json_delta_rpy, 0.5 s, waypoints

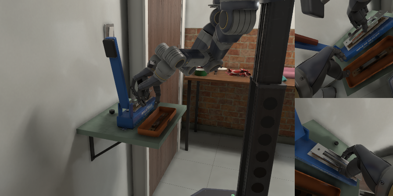R 464 7 107, 0 0 -100, 97 -25 0, 32, tips 15 22 124, 24 70 125, 6 70 125, -10 43 56, -22 42 51. L 400 178 117, 0 0 -100, -94 33 0, 39, tips 15 -20 125, 23 -74 125, 7 -73 125, -10 -40 66, -22 -39 59. Base. Camera 275 1174 477, 13 -94 -31, -99 -13 -1

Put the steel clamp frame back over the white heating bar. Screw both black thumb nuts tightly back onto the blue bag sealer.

{"right": {"position": {"x": 0.8, "y": 0.1, "z": -13.0}, "rotation": {"roll": -0.5, "pitch": 0.2, "yaw": 0.5}, "grip": 0.18, "thumb": {"thumb_x": 1.6, "thumb_y": 23.0, "thumb_z": -6.0}, "index": {"index_x": -1.1, "index_y": -10.0, "index_z": -2.3}, "middle": {"middle_x": -0.5, "middle_y": -12.9, "middle_z": -4.8}, "ring": {"ring_x": -0.4, "ring_y": -0.4, "ring_z": -0.5}, "little": {"little_x": 0.7, "little_y": -0.9, "little_z": 0.8}}, "left": {"position": {"x": 0.0, "y": 0.2, "z": 0.0}, "thumb": {"thumb_x": 0.1, "thumb_y": -0.1, "thumb_z": 0.0}, "index": {"index_x": 0.0, "index_y": -0.1, "index_z": 0.0}, "middle": {"middle_x": 0.0, "middle_y": -0.2, "middle_z": 0.1}, "ring": {"ring_x": 0.0, "ring_y": -0.1, "ring_z": -0.1}, "little": {"little_x": 0.2, "little_y": 0.0, "little_z": 0.0}}, "base": {"forward": 0.0, "left": 0.1, "turn_left": 0.0}}
